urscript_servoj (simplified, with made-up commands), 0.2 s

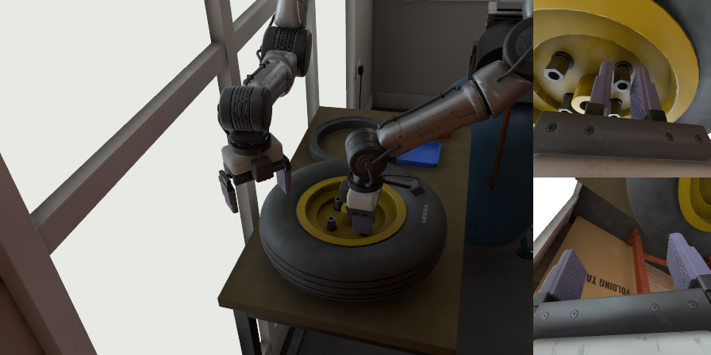R joints 20 4 -7 83 6 -103 -38, 522 -220 265, 0 0 -100, -70 71 0, 94. L joints 41 1 -95 60 47 -63 -18, 389 -50 113, 0 0 -100, 100 -1 0, 24. Torso joints 658. Camera 1198 94 837, -74 -32 -59, -33 94 -10
right: servoj([0.3577, 0.0694, -0.1299, 1.4443, 0.1134, -1.7907, -0.6594])
right: rq_move(1)
left: servoj([0.7113, 0.0250, -1.6667, 1.0549, 0.8132, -1.1069, -0.3185])
left: rq_move(191)
set_torso([0.658])

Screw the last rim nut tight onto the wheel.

right: servoj([0.3572, 0.0696, -0.1300, 1.4452, 0.1132, -1.7911, -0.6593])
left: servoj([0.6568, 0.0272, -1.5659, 1.0578, 0.7339, -1.1491, 0.1872])
